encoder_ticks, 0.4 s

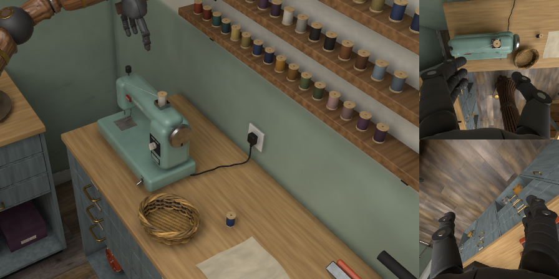R joints 53 0 62 0 -114 -90, 698 -236 1115, 0 0 -100, 0 100 0, 126, tips 0 -75 145, 23 74 147, 0 74 147, -23 74 147. L joints 7 108 52 -81 97 -91, 354 828 1417, 12 12 -99, 60 -80 -2, 84, tips 0 53 145, 23 -49 147, 0 -49 147, -23 -49 147. Torso joints 916. Camera 766 -542 2202, -10 76 -64, 98 17 5
2648,2047,2748,2047,748,1024,126,0,-75,145,23,74,147,0,74,147,-23,74,147,2128,3279,2639,1127,3154,1013,84,0,53,145,23,-49,147,0,-49,147,-23,-49,147,916

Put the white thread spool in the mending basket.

2648,2047,2748,2047,748,1024,126,0,-75,145,23,74,147,0,74,147,-23,74,147,2089,3300,2707,1137,3075,1313,63,0,33,145,23,-38,147,0,-38,147,-23,-38,147,916
